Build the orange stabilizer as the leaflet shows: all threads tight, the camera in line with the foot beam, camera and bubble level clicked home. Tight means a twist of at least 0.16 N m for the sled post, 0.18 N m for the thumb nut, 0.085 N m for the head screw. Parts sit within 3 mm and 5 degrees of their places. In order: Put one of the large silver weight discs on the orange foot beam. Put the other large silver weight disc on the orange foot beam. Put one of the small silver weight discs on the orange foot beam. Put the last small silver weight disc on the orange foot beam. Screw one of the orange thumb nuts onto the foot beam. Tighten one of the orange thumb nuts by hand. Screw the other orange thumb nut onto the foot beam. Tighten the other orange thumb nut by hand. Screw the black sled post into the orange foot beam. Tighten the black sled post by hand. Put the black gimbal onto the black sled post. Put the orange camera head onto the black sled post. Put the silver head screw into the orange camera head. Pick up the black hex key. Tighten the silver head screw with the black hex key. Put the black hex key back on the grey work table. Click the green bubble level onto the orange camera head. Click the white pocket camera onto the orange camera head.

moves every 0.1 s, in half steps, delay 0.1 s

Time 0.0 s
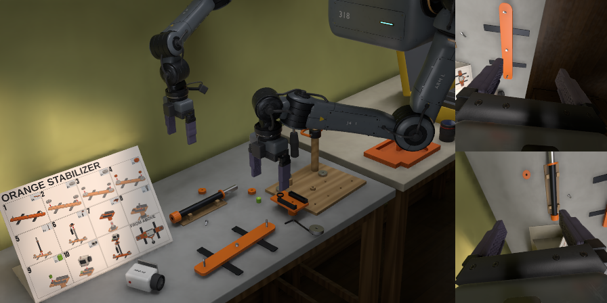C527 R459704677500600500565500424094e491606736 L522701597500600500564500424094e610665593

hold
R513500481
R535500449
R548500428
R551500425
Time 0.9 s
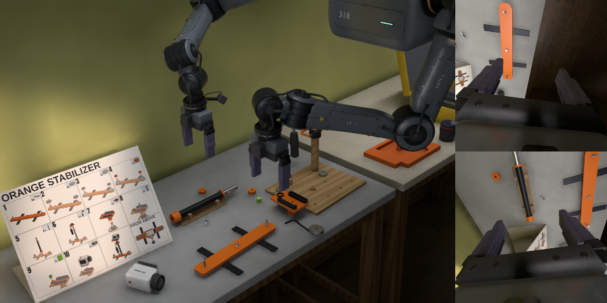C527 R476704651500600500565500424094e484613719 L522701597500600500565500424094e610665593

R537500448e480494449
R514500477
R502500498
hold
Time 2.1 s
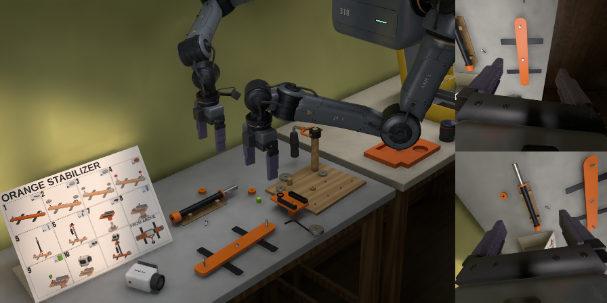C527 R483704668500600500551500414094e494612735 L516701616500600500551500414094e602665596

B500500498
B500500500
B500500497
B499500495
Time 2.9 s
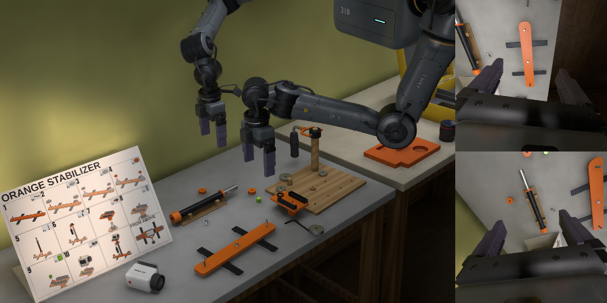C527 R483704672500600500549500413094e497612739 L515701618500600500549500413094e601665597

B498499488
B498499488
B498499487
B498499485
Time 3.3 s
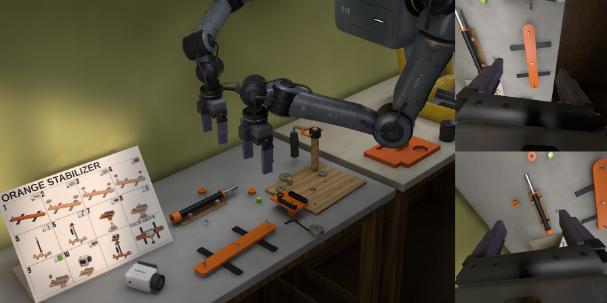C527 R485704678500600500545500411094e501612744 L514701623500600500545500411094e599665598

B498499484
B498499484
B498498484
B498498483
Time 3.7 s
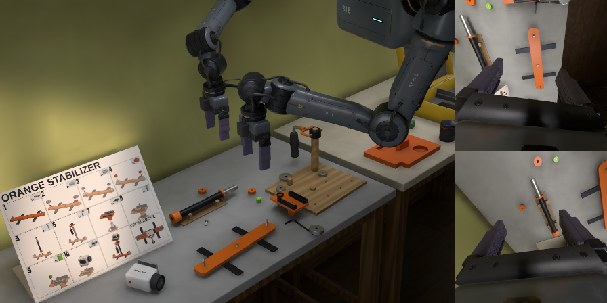C527 R487704684500600500541500409094e507612750 L514701628500600500541500409094e597665599

B497499483
B497499483
B497499483
B498499483
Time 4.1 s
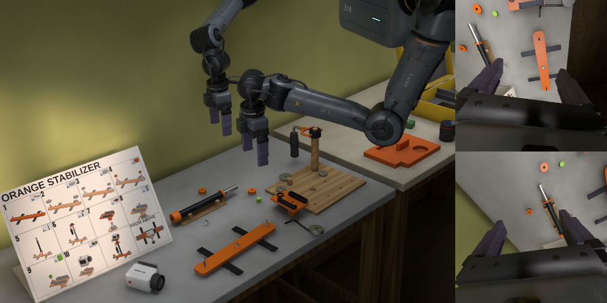C527 R490704692500600500536500407094e513612757 L513701634500600500536500407094e595665601

B498498483
B498498484
B498499485
B498499485
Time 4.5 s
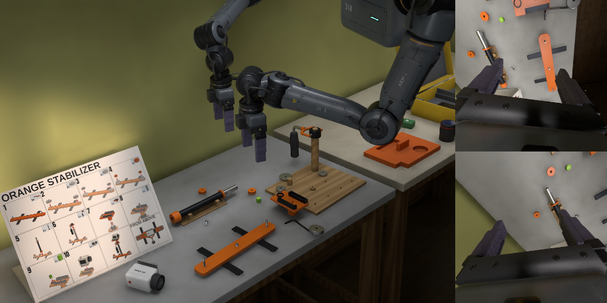C527 R492704699500600500531500405094e519612762 L513701640500600500531500405094e593665603

B498499485
B498499486
B498499488
B498499489
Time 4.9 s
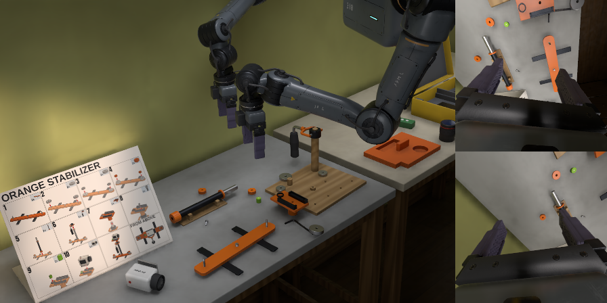C527 R495704705500600500527500404094e524612767 L513701645500600500527500404094e591665604

B498499490
B499499491
B499499493
B499500494
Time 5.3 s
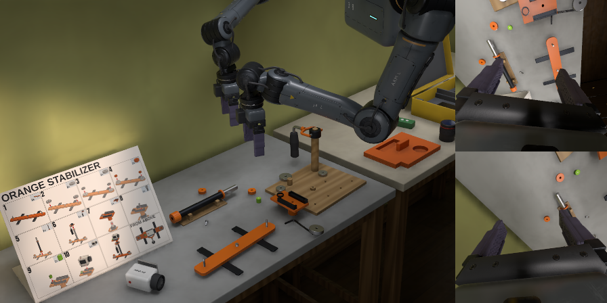C527 R497704708500600500524500403094e528612770 L513701648500600500524500403094e591665605

B499500495
B500500497
B500500498
hold
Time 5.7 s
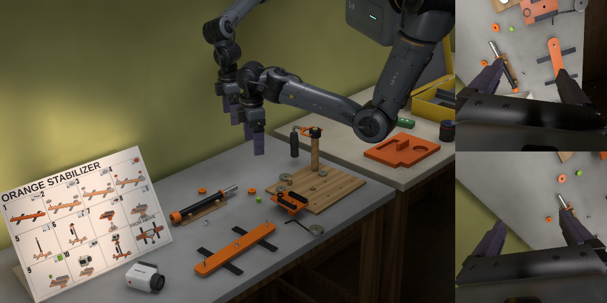C527 R497704710500600500523500403094e529612771 L513701649500600500523500403094e590665606

hold
hold
hold
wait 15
B499500493
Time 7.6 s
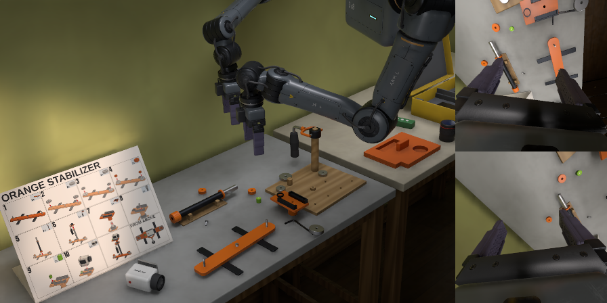C527 R498704710500600500523500403094e529612771 L513701649500600500523500403094e590665606

B497499481
B494498467
B491497455
B490497444
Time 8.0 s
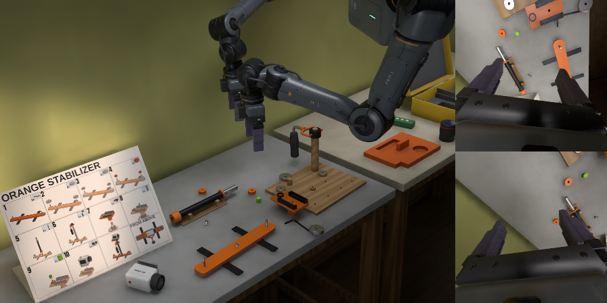C527 R505704722500600500514500401094e543612779 L515701660500600500514500401094e588665609

B488497436
B487497431
B487497430
B488497430
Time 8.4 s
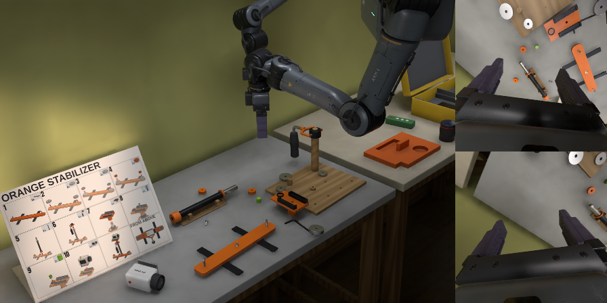C527 R526704745500600500493500400094e575612794 L523701683500600500493500400094e583665618

B488497434
B489497441
B491497450
B493498462
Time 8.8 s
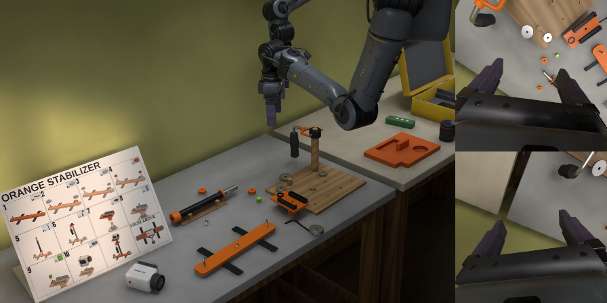C527 R550704763500600500473500404094e605612800 L535701702500600500473500404094e581665626

B496499475
B498500489
hold
hold
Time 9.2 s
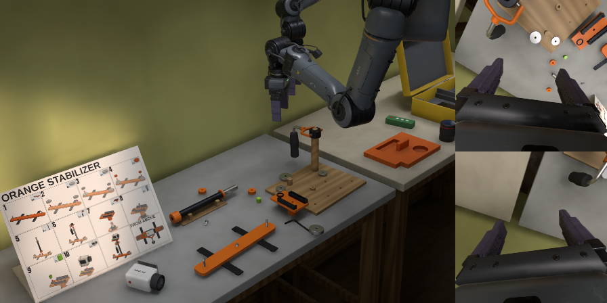C527 R554704765500600500470500405094e613612801 L537701705500600500470500405094e580665628

hold
hold
hold
R500476500e497478507 L500462500
R500452500e494454513 L500428500
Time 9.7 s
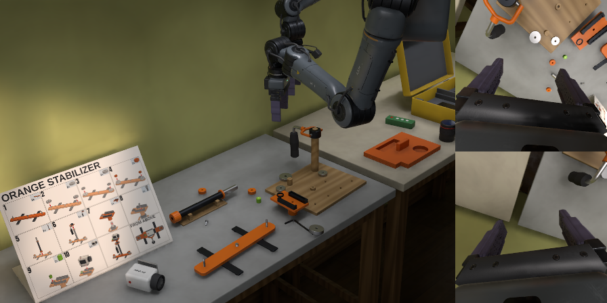C527 R554704764500600500470500405094e613610801 L537700704500600500470500405094e580665628

R498442502e492450512 L498446502
R500448500e494456509
R502470500e495470505
Re500492502
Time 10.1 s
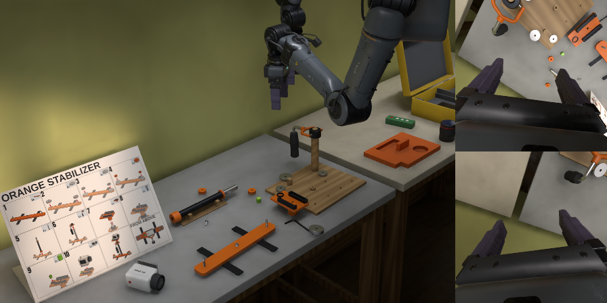C527 R554692765500600500470500405094e611601804 L537691705500600500470500405094e578664629

hold
hold
hold
R500506498 L500506500
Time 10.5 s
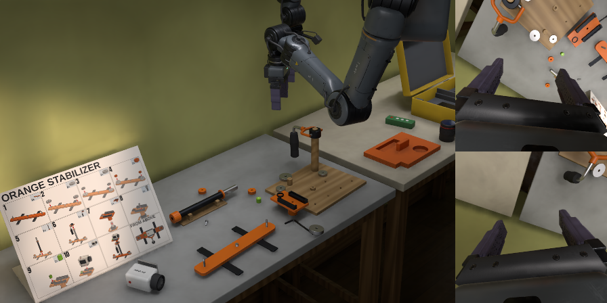C527 R554692765500600500470500405094e612601804 L537691705500600500470500405094e578664629

R500516498e500516500 L500516500e500516500
R502528500e500528500 L500528498e498532500
R502536500e500538502 L500536500e498540500
R500544500e500542500 L500544500e500540500
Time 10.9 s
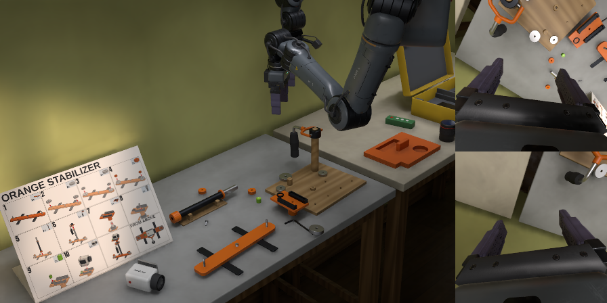C527 R554698765500600500470500405094e611607803 L537697705500600500470500405094e578670629

R500552500e500544498 L500550500e504542497
R500550500e500544500 L500550500e504542499
R500542500e500542500 L500542500e500540500
R498538500e500540500 L500540500e500540500
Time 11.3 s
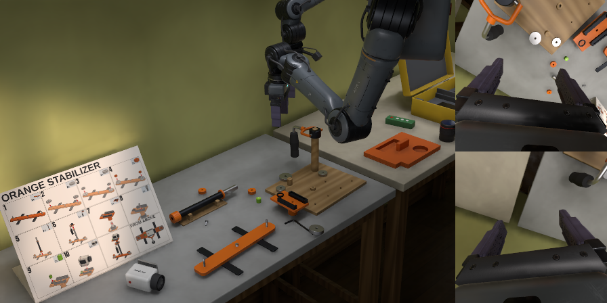C527 R554708765500600500470500405094e611617803 L537708705500600500470500405094e579679629

R500536500e500538500 L500538500e500540500
R500538500e500538500 L500538500e500540500
R500540502e500540500 L500540500e500540500
R500542500e500542500 L500542500e500540500
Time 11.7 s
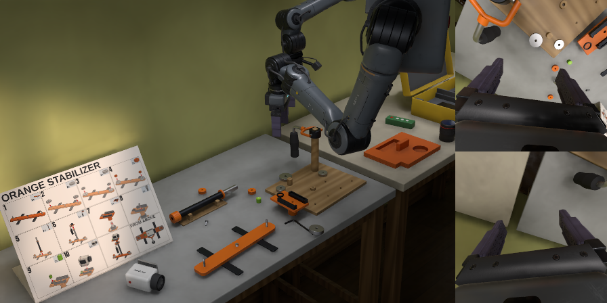C527 R554717765500600500470500405094e611625803 L537717705500600500470500405094e579688629

R500538500e500540500 L500538500e500540500
R500540500e500540500 L500538500e500540500
R500540500e500540500 L500540500e500540500
R500540500e500540500 L500542500e500540500
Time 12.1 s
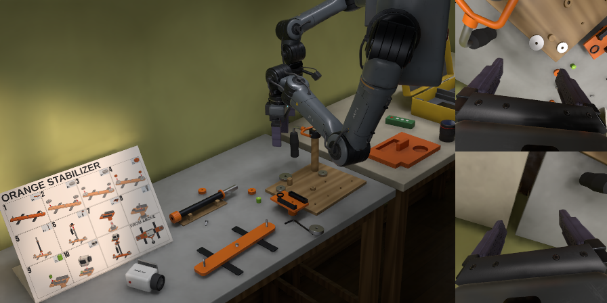C527 R554728765500600500470500405094e611635803 L537727705500600500470500405094e579697629

R500538500e500538500 L500540500e500540500
R500538500e500540500 L500538500e500540500
R500538500e500540500 L500538500e500540500
R500536500e500538502 L500534500e498540500
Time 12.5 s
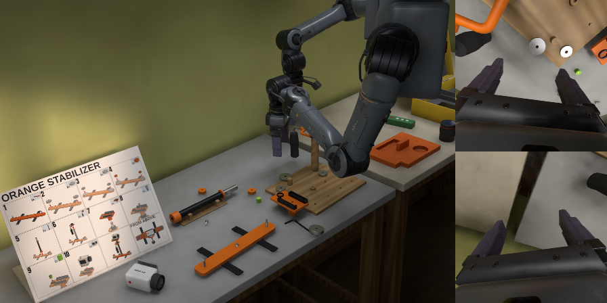C527 R554735765500600500470500405094e611643803 L537735705500600500470500405094e579706629

R500526500e502532502 L500524500e496538503
R500514500e502520502 L500512500e498522502
hold
hold
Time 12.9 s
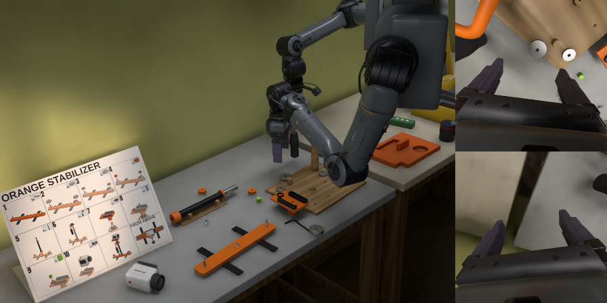C527 R554739765500600500470500405094e611648804 L537738705500600500470500405094e578711629

R500502500
hold
L500502500
L488502490505514503500
L466500472514540512500
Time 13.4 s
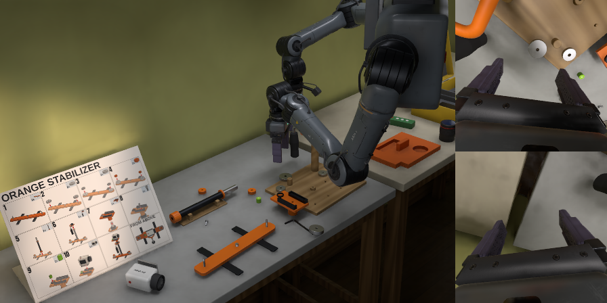C527 R554739765500600500470500405094e611648804 L536738704499600502466501406094e579712628

L451500454520560519500
L446500449521566525500e559518467
L460502461520564529500e567514475
L486502480516564532500e567510475
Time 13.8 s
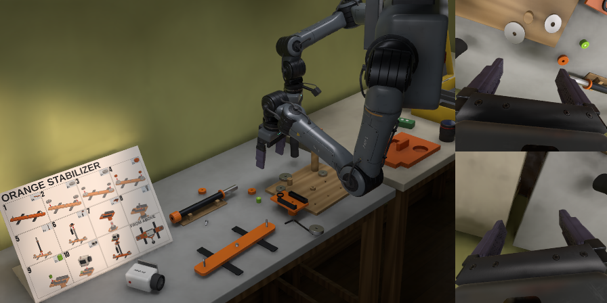C527 R554739765500600500470500405094e611648804 L525738694487597521425504433094e591716621

L513504502514564534500e559506469
L536508528513562536500
L549510546511560539500
L553508555510558543500
